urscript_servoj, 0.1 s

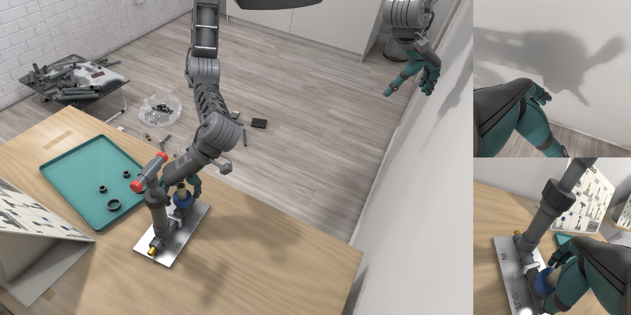R joints 22 10 5 81 -30 -100 79, 541 -458 77, -1 0 -100, -8 -100 0, 58, tips 14 9 124, 24 82 126, 7 81 125, -10 42 58. L joints 114 16 -119 85 98 -100 145, 558 129 317, -2 -6 -100, -8 -100 6, 96, tips 15 12 123, 21 -106 124, 4 -106 125, -13 -107 122. Torso joints 385. Base. Camera 1078 -514 766, -66 25 -71, 31 95 5
servoj([0.3898, 0.1766, 0.0900, 1.4144, -0.5243, -1.7535, 1.3852]) # right
rq_move(100) # right
set_thumb([0.014, 0.009, 0.124]) # right
set_index([0.024, 0.082, 0.126]) # right
set_middle([0.007, 0.081, 0.125]) # right
set_ring([-0.010, 0.042, 0.058]) # right
servoj([1.9832, 0.2800, -2.0724, 1.4768, 1.7023, -1.7530, 2.5300]) # left
rq_move(0) # left
set_thumb([0.015, 0.012, 0.123]) # left
set_index([0.021, -0.106, 0.124]) # left
set_middle([0.004, -0.106, 0.125]) # left
set_ring([-0.013, -0.107, 0.122]) # left
set_torso([0.385])
set_base([0.000, 0.000, 0.0000])

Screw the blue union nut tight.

servoj([0.2353, 0.2856, 0.0622, 1.6014, -0.2981, -1.5416, 1.0335]) # right
rq_move(96) # right
set_thumb([0.015, 0.009, 0.124]) # right
set_index([0.024, 0.085, 0.126]) # right
set_middle([0.007, 0.084, 0.125]) # right
set_ring([-0.010, 0.041, 0.063]) # right
servoj([1.9821, 0.2776, -2.0724, 1.4731, 1.7016, -1.7525, 2.5289]) # left
set_base([0.000, 0.000, -0.0002])
